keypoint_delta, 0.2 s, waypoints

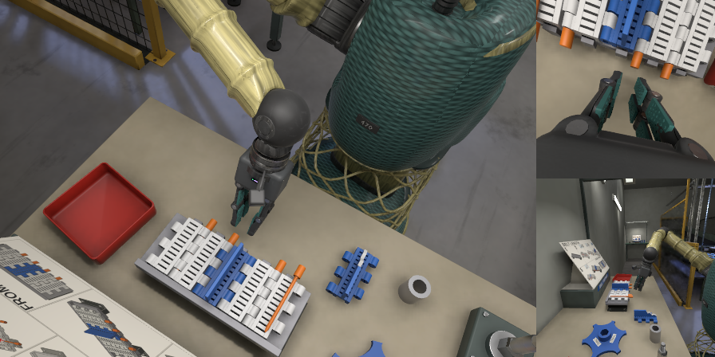R 23 696 305, -16 95 -28, -87 0 49, 24. Camera 762, 7 87 49, 100 -8 0

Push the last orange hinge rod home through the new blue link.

R526493498498500502498500503
